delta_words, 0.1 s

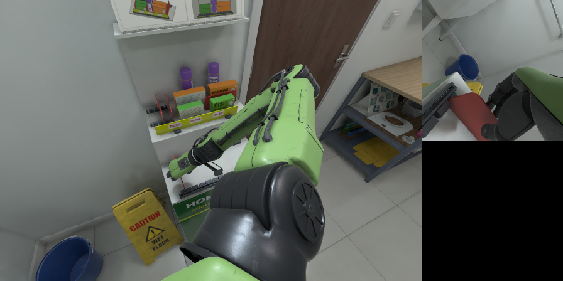R -126 611 369, -20 91 37, -89 -1 -46, 19, tips 15 30 125, 24 64 126, 6 64 126, -10 40 66. Base. Head -62 48. Camera 1501, 0 74 67, 100 0 0

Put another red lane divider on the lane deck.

R up 7 close 1t500500500i500500500m500500500r500500500 E501500
